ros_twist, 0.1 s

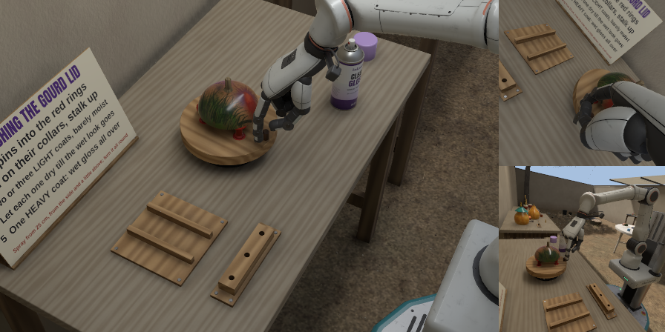R 565 -20 935, -27 -9 -96, 91 32 -28, 0, tips 46 111 134, 41 156 173, 8 57 91, -14 53 84, -31 53 77. Base. Camera 167 902 1920, 33 -58 -74, -87 -49 0

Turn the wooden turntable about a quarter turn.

twist: {linear: {x: 0.007, y: -0.052, z: -0.083}, angular: {x: 0.00, y: 0.00, z: 0.00}}
gripper: {position: 0.000}
thumb: {thumb_x: 0.000, thumb_y: 0.000, thumb_z: 0.000}
index: {index_x: 0.000, index_y: 0.000, index_z: 0.000}
middle: {middle_x: 0.000, middle_y: 0.000, middle_z: 0.000}
ring: {ring_x: 0.000, ring_y: 0.000, ring_z: 0.000}
little: {little_x: 0.000, little_y: 0.000, little_z: 0.000}
cmd_vel: {linear: {x: 0.000, y: 0.000}, angular: {z: 0.00}}
